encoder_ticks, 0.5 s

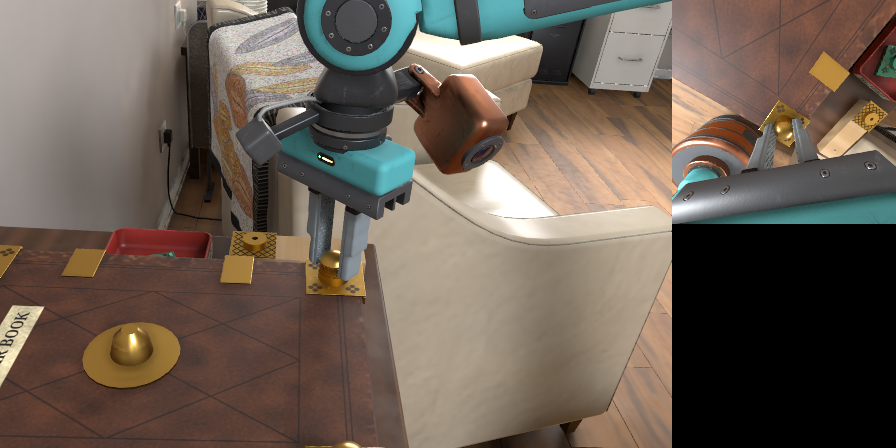R joints 32 13 94 0 72 126, 673 -380 856, 0 0 -100, 38 -92 0, 25. Camera 912 36 1184, -42 -74 -52, -89 45 8
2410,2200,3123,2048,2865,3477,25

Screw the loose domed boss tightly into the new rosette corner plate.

2411,2200,3123,2049,2866,3485,45
